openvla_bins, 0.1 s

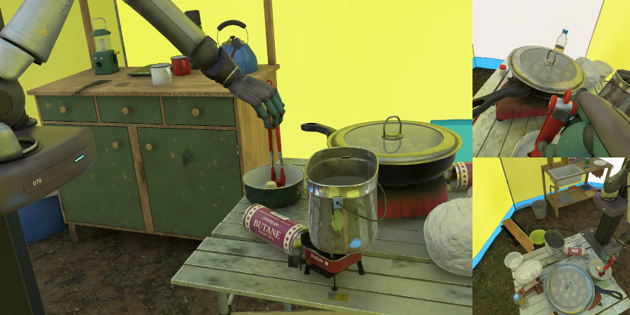R 88 -96 1297, 34 76 55, 81 7 -59, 17, tips 16 30 124, 21 63 125, 4 62 125, -13 64 121, -28 60 109. Camera 581, -10 -93 -35

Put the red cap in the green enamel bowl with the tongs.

128 127 127 128 128 128 11 128 127 128 128 129 128 128 128 128 128 128 128 128 128 128
